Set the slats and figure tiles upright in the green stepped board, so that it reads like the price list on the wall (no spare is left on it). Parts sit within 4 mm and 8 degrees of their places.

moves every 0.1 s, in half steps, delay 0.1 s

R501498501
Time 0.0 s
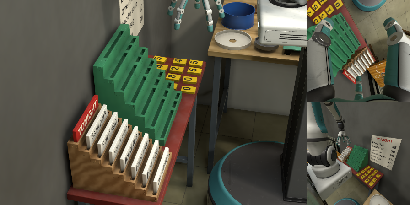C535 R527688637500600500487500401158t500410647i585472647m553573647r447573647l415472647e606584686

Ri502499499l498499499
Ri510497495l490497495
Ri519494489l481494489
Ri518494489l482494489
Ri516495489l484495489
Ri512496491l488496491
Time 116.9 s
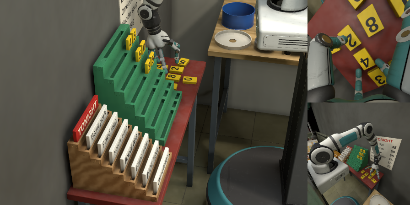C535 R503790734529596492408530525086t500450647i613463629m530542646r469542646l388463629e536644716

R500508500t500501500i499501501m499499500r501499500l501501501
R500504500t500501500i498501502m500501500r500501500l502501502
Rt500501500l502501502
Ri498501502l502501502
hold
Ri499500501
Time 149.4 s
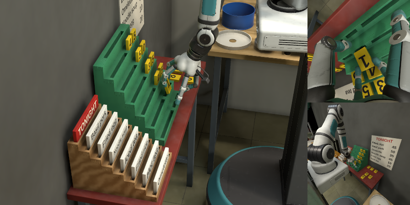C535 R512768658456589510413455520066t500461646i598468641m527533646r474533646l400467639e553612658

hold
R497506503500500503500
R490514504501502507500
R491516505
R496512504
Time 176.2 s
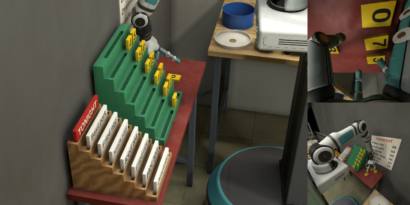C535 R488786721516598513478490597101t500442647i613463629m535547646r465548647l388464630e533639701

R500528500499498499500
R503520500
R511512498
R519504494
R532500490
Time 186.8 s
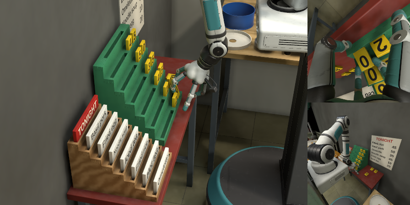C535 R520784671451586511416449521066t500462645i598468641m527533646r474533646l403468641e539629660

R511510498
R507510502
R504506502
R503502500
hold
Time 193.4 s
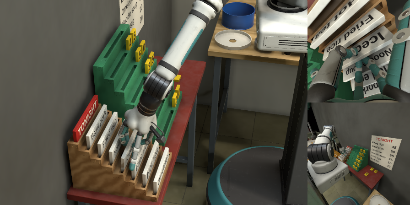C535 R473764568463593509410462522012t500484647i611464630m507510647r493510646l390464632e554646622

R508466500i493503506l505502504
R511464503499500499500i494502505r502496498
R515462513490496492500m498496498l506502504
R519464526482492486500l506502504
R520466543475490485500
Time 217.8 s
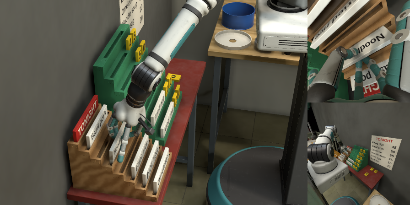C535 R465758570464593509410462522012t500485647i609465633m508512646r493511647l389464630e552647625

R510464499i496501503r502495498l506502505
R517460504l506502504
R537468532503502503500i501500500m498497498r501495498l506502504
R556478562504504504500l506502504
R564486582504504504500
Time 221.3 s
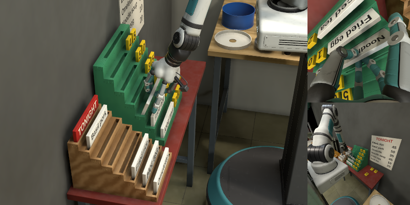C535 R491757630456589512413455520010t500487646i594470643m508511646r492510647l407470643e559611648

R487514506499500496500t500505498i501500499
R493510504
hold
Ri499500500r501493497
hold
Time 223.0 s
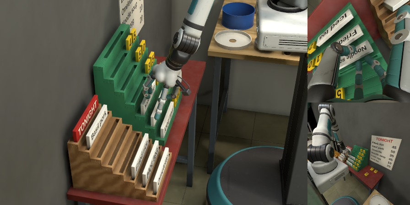C535 R494754611458590511412457520034t500475647i608465634m515520647r485520646l394466635e563612641

R520532403499500496500i505498496l493498493
R520534403497500497500l496499496
R520534403
R520534403497500500500l498499498
R520536403496500498500
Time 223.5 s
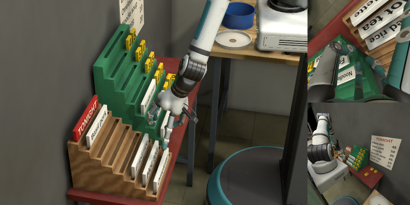C535 R498763587461591511411459520036t500474647i612464630m515521646r485521647l388464630e564623628

R519540405
R514542412497500497500
R508542431
R500540452
R496530474496500498500
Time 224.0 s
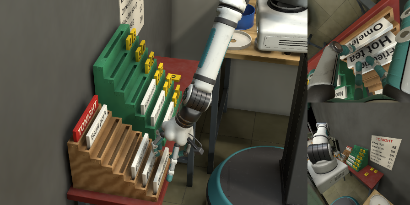C535 R502775564463592510410461521036t500474647i612464630m515521646r485521647l388463629e565640616

R496518490
R499506499
hold
hold
hold
R497508503t500503500m498497500r502497500
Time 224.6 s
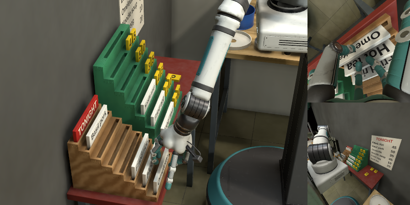C535 R501778562463593509410462522036t500474647i612464630m515521646r485521647l388463629e564646614

R493518504t500505500m497496500r503496500
R494520505t500505500r503496500
R496516504t500505500m497496500r503496500
R497510503500500500500t500505500m497496500r503496500
Rt500505500m497496500r503496500
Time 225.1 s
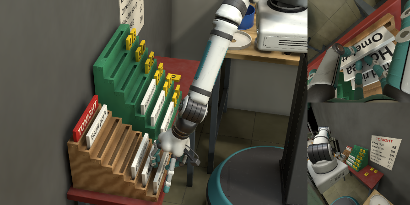C535 R499783562463593508410462522026t500479647i612464630m512517647r488517647l388463629e563649613

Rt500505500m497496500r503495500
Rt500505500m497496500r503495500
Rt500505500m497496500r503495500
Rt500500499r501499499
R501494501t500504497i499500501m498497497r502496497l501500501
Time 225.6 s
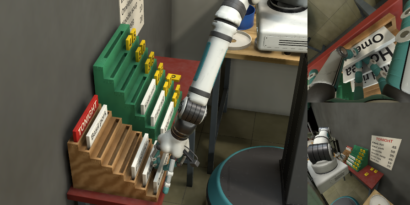C535 R499783562464593509410463522014t500485648i612464630m509513647r491512648l388463629e563650613

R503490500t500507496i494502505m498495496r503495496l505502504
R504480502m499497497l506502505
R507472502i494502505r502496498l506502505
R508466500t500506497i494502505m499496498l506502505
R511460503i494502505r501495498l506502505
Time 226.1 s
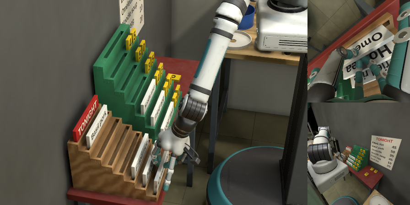C535 R499780562464593509410463522012t500486647i607465634m508512646r493512646l393465633e564647614

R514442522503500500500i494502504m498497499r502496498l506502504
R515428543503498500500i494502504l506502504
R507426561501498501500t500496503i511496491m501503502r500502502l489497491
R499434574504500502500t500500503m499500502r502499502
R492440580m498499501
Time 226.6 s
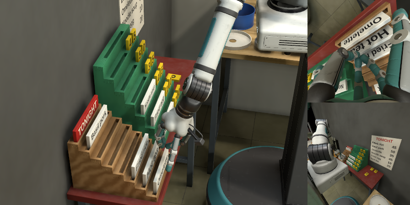C535 R502765570463592509410462521004t500491644i601467639m507508645r493508645l399467638e566631620

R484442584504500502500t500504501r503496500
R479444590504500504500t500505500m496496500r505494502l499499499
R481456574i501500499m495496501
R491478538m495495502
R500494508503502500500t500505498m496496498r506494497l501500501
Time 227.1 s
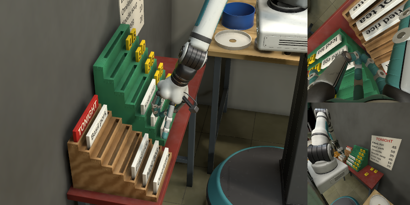C535 R497750592461591511411459519001t500494647i612463630m507507648r494506651l387463629e567615633

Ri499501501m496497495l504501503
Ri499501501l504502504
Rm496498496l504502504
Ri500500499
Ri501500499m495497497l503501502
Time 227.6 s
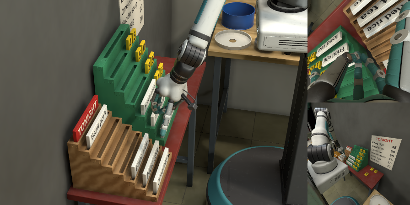C535 R497750592461591513411459520000t500495647i609465633m507507648r494505651l391465632e567615633

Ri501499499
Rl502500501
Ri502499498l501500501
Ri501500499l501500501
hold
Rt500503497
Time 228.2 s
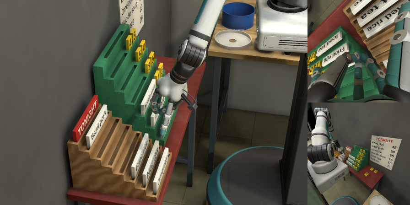C535 R497750592461591513411459520000t500495647i607465635m507507648r494505651l394466635e567615633

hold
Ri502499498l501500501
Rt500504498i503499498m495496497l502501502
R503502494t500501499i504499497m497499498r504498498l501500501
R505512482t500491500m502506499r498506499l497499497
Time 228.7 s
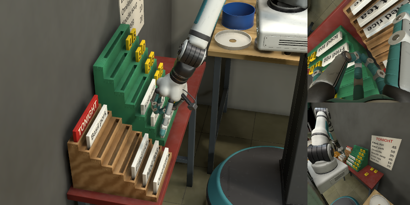C535 R497750592461591513411459520000t500494647i606466635m507506648r494505651l395466636e567615633

R507528464499500499500t500483500i505498496m507513499r492514498l493498494
R511544444496500498500t500481500m508514501r490516497l492497493
R515556433i504499496m507511500r491514499l494498495
R515560427496500498500r494508499
R515560424
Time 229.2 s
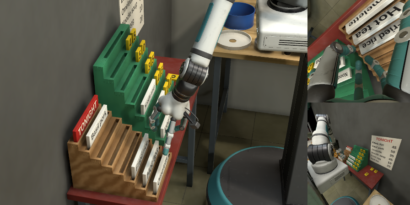C535 R499761579462592512410460520033t500475646i612464630m514519647r486519648l387463629e566625625

R513560428496500498500r499501499
R510554442r500500499
R503544459
R498532477497500500500
R498520491
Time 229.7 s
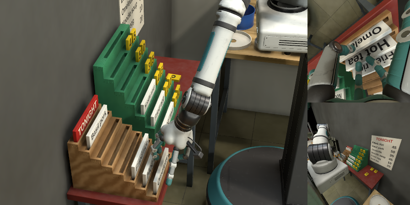C535 R501776563463592510410462521036t500474646i613464629m515521646r485521646l387463629e565643615

R499508499497500500500
hold
hold
R501500501
R497508500t500504500m498497500r502497500
R493516501t500505500m497496500r503496500
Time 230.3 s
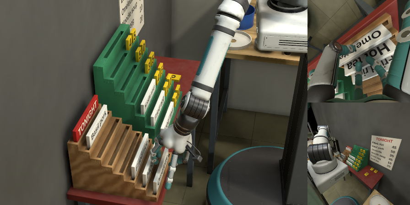C535 R500779562464593509410462522036t500474646i613464629m515521646r485521646l387463629e564647614

R493520501
R494518503t500505500m497496500r503496500
R497510503t500505500m497496500r503496500
R500504503t500505500m497496500r503496500
Rt500505500m497496500r503496500
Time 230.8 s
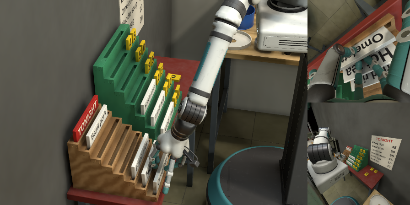C535 R499783562464593509410463522023t500481647i613464629m512516647r488516647l387463629e563651613

Rt500505500m497496500r503496500
R501496501t500505500m497496500r503496500
Rt500501500m499499500r501499500
R501494501t500504497i498500502m498497497r502497497l501501501
R504488502t500506495i494501505m497496496r503495496l504502504
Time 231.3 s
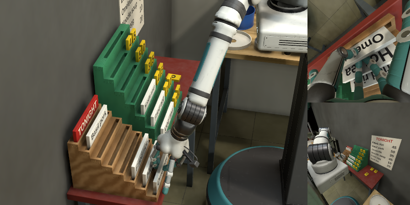C535 R498783562464593509410463522015t500485648i613464629m509512648r491513648l387463629e563651613

R506480500t500506496r502496497l507502506
R506474500t500507497i494502505m498496498r502496498
R508466500i494502505m499496499l506502505
R511458503i494502505l506502505
R516442523i494502504r501496499l506502504
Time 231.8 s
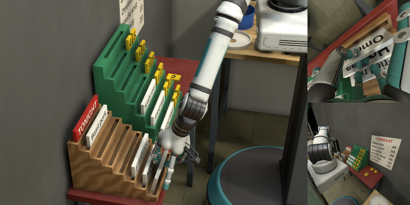C535 R499778562464593509410462522011t500487646i606465635m508511646r492511646l394465635e564646614

R516428545501498501500i494502504m499496498l503501502
R508426563
R499434574503500500500i495502503l503501502
R492440580504500502500
R484442584506500503500
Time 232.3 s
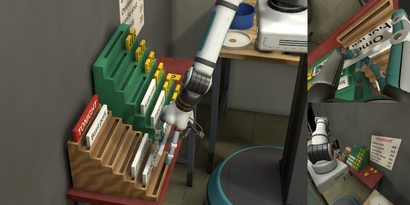C535 R501760576463592509410461520011t500487646i597468641m508511646r492511646l400468640e567624625

R479444590506502503500i497501502r501496498l502501501
R476444592504502504500
R473448595504500504500
R473452595504500504500m500496499l502501501
R471458591504502504500
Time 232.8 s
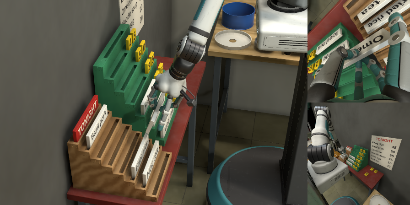C535 R494746600459591512411458519011t500487646i594470643m508511646r492511646l403469641e567609640

R470462586504502504500l503501501
R467470589504500504500
R464478589504500504500
R468490578506500503500
R474498561506500503500
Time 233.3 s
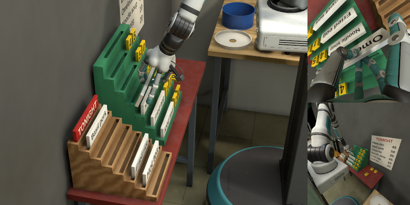C535 R486738622456589515413454518011t500487646i593470643m508511647r492511646l407470643e567604650

R484504542
R490506525
R497502511501500501500
hold
Rm500495498r500495498
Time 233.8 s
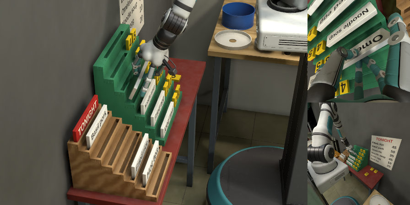C535 R481740632455588517414453517011t500487646i593470643m508511647r492511646l406470643e564604654

hold
hold
R504504502497502497500
R507510502497502494500
R507512502499500496500
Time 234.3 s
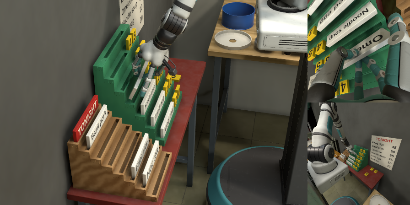C535 R482740632456588517413453517011t500486647i593470643m508510646r492511646l406470643e564605654

R507510499501498499500
R510506499501496499500
R510502499500496500500
R506502500496498501500
R504504499493502501500
